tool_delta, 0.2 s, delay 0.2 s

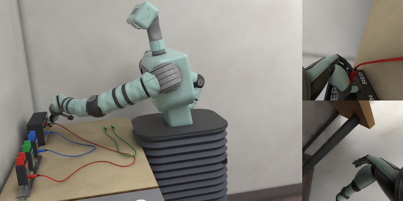R -44 735 1750, -36 91 21, -79 -41 44, 81, tips 13 -10 103, 18 89 104, 3 90 105. L -543 512 1534, -52 85 4, 17 15 -97, 11, tips 15 -22 90, 14 -56 91, 6 -36 62. Base. Camera 1358, -1 26 97, 100 5 0

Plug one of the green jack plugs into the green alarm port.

R500500500500500500500t500500500i500500500m500500500 L509499468500500500501t501501500i500500500m500500500
